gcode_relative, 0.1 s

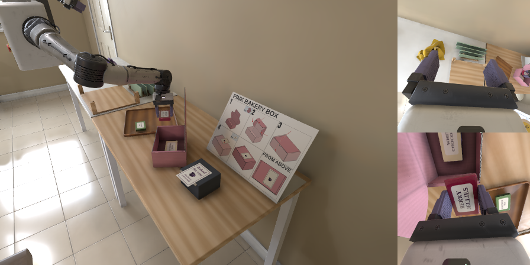R 402 -577 931, -11 -19 -98, -87 50 0, 54. L 358 359 1333, 80 -15 -58, -6 -98 18, 94. Base. Camera -71 -1465 1449, 52 67 -53, 79 -61 0

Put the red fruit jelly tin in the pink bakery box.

T1 G91 G1 X-8.7 Y-21.7 Z-0.1 A0.1 B0.1 C-0.8 S45.6
